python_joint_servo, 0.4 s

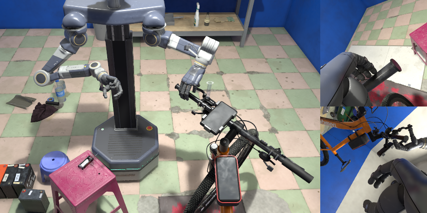R joints 60 43 -131 131 -53 -54 -10, 407 -14 981, 100 -9 1, 9 100 0, 31, tips 15 23 124, 24 70 126, 7 70 125, -10 40 66, -21 39 59. L joints 69 78 -49 85 93 -97 -30, 474 355 1053, 0 0 -100, -71 70 0, 94, tips 7 27 115, 21 -82 126, 4 -82 125, -13 -82 121, -21 -39 60. Torso joints 524. Camera 1557 160 1933, -75 5 -66, 5 100 2
right.servo_j([1.050, 0.751, -2.288, 2.293, -0.925, -0.934, -0.179])
right.gripper.move(0.031)
right.move_thumb(0.015, 0.023, 0.124)
right.move_index(0.024, 0.070, 0.126)
right.move_middle(0.007, 0.070, 0.125)
right.move_ring(-0.010, 0.040, 0.066)
right.move_little(-0.021, 0.039, 0.059)
left.servo_j([1.198, 1.364, -0.863, 1.492, 1.627, -1.691, -0.520])
left.gripper.move(0.094)
left.move_thumb(0.007, 0.027, 0.115)
left.move_index(0.021, -0.082, 0.126)
left.move_middle(0.004, -0.082, 0.125)
left.move_ring(-0.013, -0.082, 0.121)
left.move_little(-0.021, -0.039, 0.060)
torso.move(0.524)

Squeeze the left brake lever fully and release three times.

right.gripper.move(0.032)
right.move_index(0.024, 0.069, 0.126)
right.move_middle(0.006, 0.070, 0.125)
right.move_little(-0.022, 0.039, 0.059)
left.servo_j([1.199, 1.364, -0.862, 1.493, 1.628, -1.692, -0.520])
left.gripper.move(0.067)
left.move_thumb(0.010, 0.006, 0.123)
left.move_index(0.021, -0.074, 0.126)
left.move_middle(0.004, -0.074, 0.125)
left.move_ring(-0.013, -0.074, 0.121)
left.move_little(-0.021, -0.039, 0.059)
